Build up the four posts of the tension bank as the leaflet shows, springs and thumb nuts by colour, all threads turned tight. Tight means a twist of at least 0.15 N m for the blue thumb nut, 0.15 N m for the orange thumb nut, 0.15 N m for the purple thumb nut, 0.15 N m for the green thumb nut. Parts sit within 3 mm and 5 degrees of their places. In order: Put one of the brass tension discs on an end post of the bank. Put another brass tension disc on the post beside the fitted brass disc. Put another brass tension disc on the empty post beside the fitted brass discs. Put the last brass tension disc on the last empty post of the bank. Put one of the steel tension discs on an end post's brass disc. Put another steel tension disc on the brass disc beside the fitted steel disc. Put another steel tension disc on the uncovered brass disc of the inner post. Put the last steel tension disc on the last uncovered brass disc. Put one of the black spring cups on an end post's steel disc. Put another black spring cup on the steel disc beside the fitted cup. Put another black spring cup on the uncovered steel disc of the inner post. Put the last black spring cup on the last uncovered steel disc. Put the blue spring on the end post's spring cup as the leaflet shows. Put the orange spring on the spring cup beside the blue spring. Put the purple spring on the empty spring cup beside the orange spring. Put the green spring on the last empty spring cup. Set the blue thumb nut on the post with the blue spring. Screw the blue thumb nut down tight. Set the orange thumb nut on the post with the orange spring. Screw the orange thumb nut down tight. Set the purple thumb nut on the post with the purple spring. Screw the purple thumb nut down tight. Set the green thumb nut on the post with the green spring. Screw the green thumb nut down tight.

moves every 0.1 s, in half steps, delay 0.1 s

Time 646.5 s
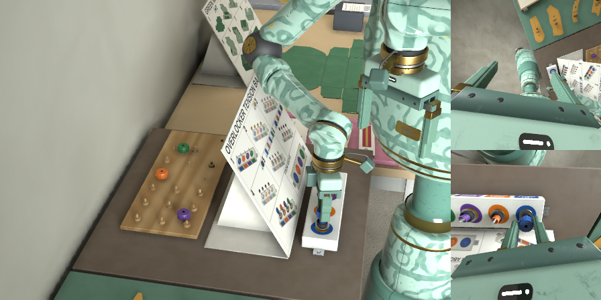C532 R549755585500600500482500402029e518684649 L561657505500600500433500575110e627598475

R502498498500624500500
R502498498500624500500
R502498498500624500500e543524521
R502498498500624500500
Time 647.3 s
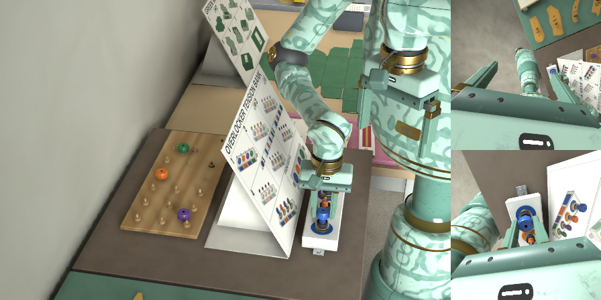C532 R548756585500600501408500539029e536693656 L561657506500600500433500575110e627598475

R502498498498624500500
R502498498498624502500
R502498498498624502500
R502498498500616500500e568518500
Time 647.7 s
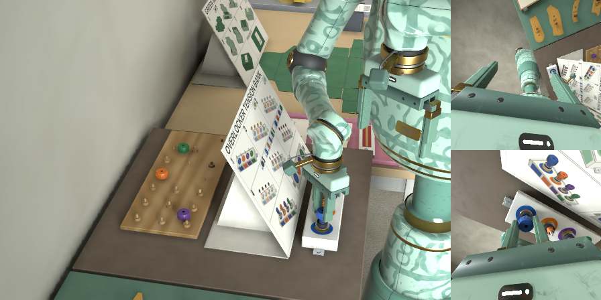C532 R548756586500600500463500593029e546697658 L561657506500600500433500575110e627598475

R502498498500576500500
hold
hold
hold
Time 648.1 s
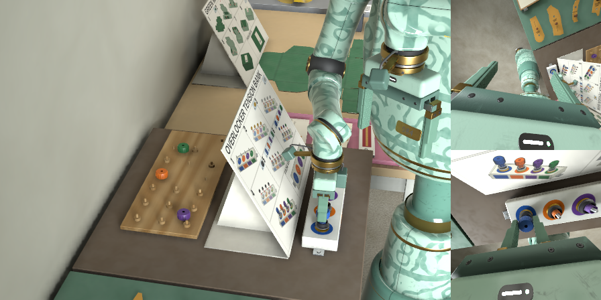C532 R548756586500600500518500598029e555699658 L561657506500600500433500575110e627598475

R502498496500450500510
R502498496500400500509
R502498496500374500500
R500500500500374500500
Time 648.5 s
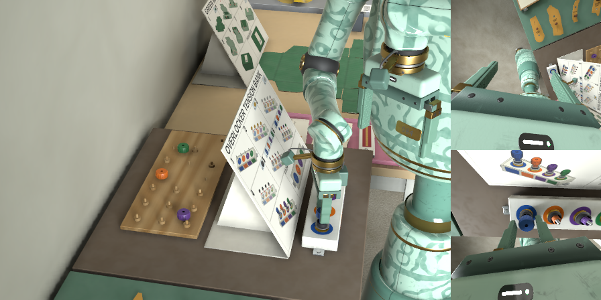C532 R549756585500600500484500599038e549698658 L561657506500600499433500575110e627598475

R502500502500376500500
R502500500502376500500
R502498500502376500500
R500500500502376498500
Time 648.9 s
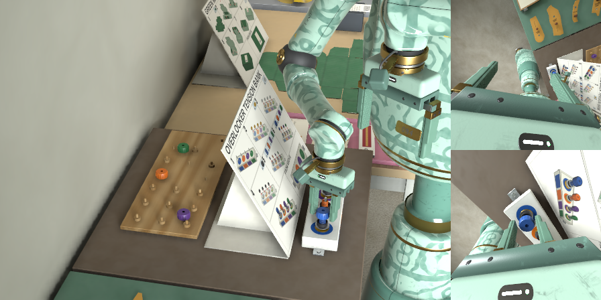C532 R549756585499600500413499548038e536693656 L561657506500600499433500575110e627598475

R502500500500376498500
R502500502500376498500
R502498502500376500500
R500498500500376500500
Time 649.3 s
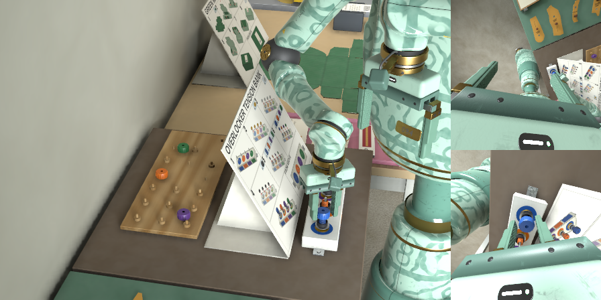C532 R549756585500600500408500462038e526689653 L561657505500600499433500575110e627598475

R500500502500376500500
R500500502502376500500
R502498502502376500500
R502498502500376500500
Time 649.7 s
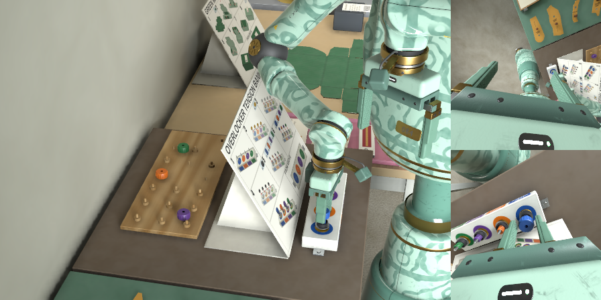C532 R549756586500600500472500404038e519684649 L561657505500600499433500575110e627598475

R500500502500376500500
R498500502500376500500
R498500502500376498500
R500498502502376498500
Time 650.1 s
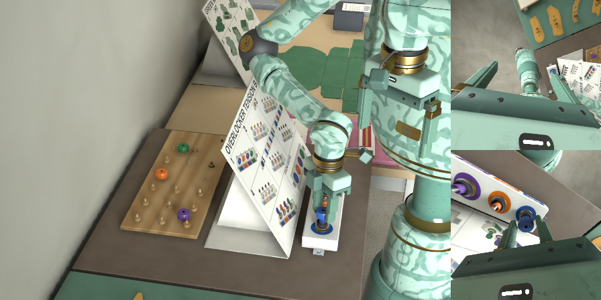C532 R549756586499600500558500418038e513680645 L561657505500600499433500575110e627598475

R500498500502376500500
R500500500500384500500
R500500500500426500500
R500498500500470500500
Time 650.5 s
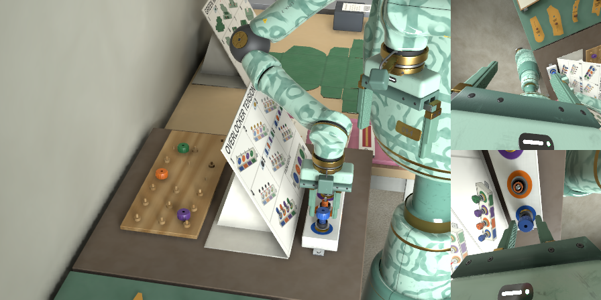C532 R549756586500600500600500492038e508675640 L561657505500600499433500575110e627598475

R500498500
hold
R500500500500510500482
R502500500500552500500
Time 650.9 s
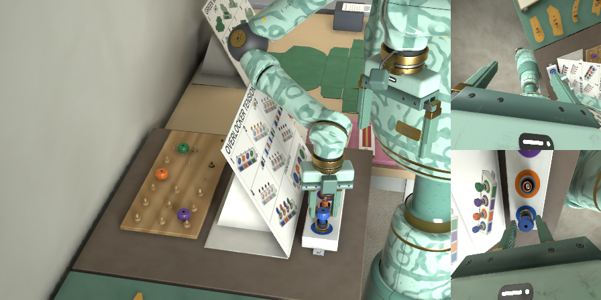C532 R549756586500600500600500506038e508675639 L561657505500600499433500575110e627598475

R502500500500596500500
R502500500498620500500
R502500500498624500500
R502500498500624500500
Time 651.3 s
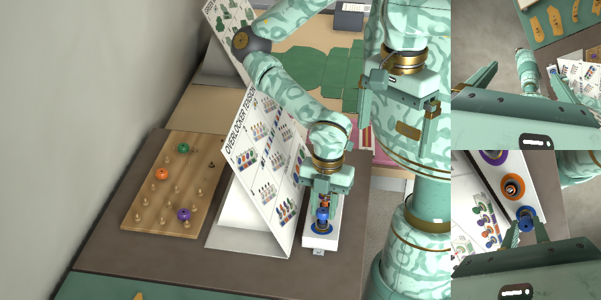C532 R549756586500600500581500441030e512679644 L561657505500600500433500575110e627598475

R502500498500624500500
R502500498500624500500
R502500498498624500500
R502500498498624500500
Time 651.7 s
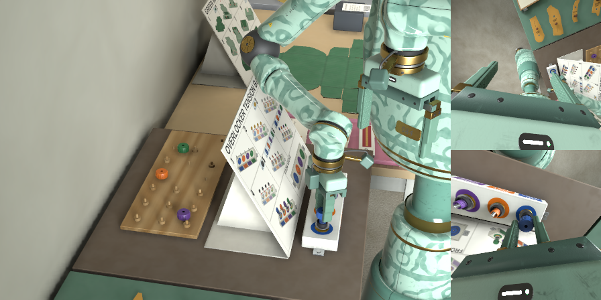C532 R549756586500600500516500401030e516682647 L561657506500600500433500575110e627598475

R502500498498624500500
R502498498498624500500
R502498498498626500500
R500498498498624500500
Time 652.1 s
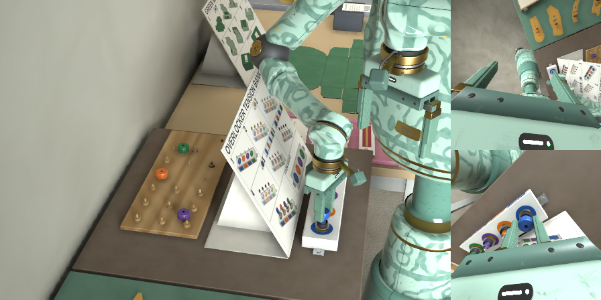C532 R549756585500600500433500426030e522686651 L561657505500600500433500575110e627598475

R500498498498624500500
R500498498500624500500
R502498498500624500500
R502498498498624502500
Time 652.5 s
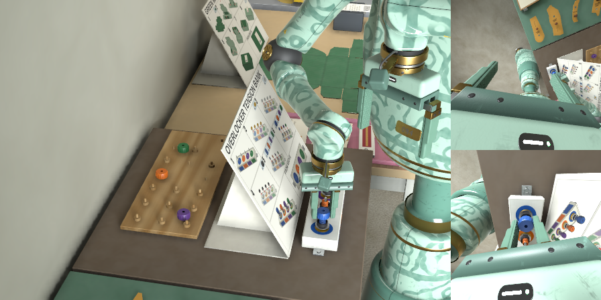C532 R548756585500600500402500517030e532692655 L561657506500600500433500575110e627598475

R502498498498624502500
R502498498500624500500
R502498498500624500500
R502498498498626500500
